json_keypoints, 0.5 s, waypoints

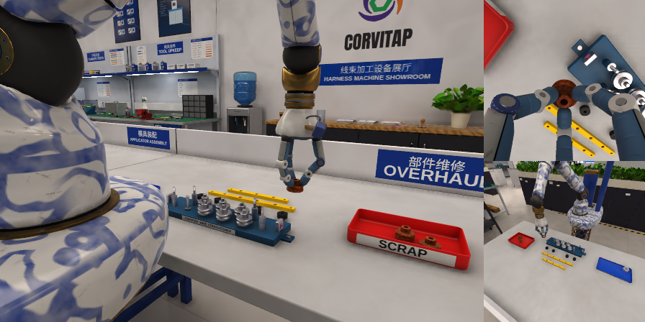R 473 -155 938, 0 1 -100, -25 97 1, 20, tips 0 -17 146, 17 9 146, -16 9 146. Base. Camera -94 -361 1111, 84 50 -22, 52 -86 0
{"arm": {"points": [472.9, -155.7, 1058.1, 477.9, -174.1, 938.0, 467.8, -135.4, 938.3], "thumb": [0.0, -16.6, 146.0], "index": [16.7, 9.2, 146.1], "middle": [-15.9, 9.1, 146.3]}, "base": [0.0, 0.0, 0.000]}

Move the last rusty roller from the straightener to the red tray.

{"arm": {"points": [513.6, -306.9, 1036.8, 517.0, -319.3, 916.9, 510.6, -294.6, 916.8], "thumb": [0.0, -2.6, 139.0], "index": [-1.8, -1.2, 135.1], "middle": [2.6, -1.4, 135.2]}, "base": [0.1, 0.0, 0.000]}
